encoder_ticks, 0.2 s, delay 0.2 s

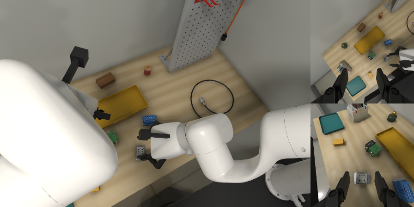R joints 68 12 -10 131 135 9 -139, 358 93 90, 29 63 -72, 91 -41 0, 56. L joints -21 -40 25 136 27 60 -44, 439 234 337, 38 -14 -91, -57 -81 -12, 63. Camera 208 206 764, 37 -28 -89, -42 -90 11
2821,2187,1936,3534,3585,2152,463,56,1805,1588,2335,3598,2356,2732,1544,63

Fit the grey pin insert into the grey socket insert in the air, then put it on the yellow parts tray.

2840,2254,1906,3513,3658,2199,395,56,1805,1587,2334,3598,2356,2732,1544,63
